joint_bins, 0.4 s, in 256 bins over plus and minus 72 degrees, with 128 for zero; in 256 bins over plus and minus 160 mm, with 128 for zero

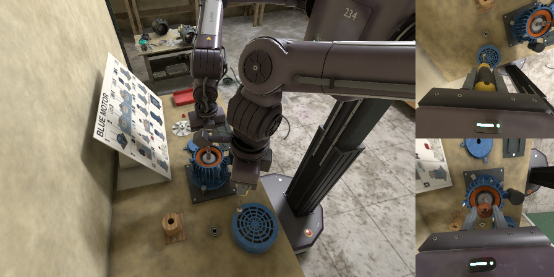R joints 94 12 -110 88 -71 5 76, 470 -13 254, 0 0 -100, -100 0 0, 34. L joints 131 49 -131 113 -72 21 124, 447 248 387, -1 -1 -100, -42 -91 1, 33. Torso joints 913. Base. Camera 570 475 821, -13 -65 -75, -97 23 -3

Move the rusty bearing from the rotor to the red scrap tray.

135 154 119 145 133 127 118 0 128 128 128 128 128 128 128 0 127 128 128 128
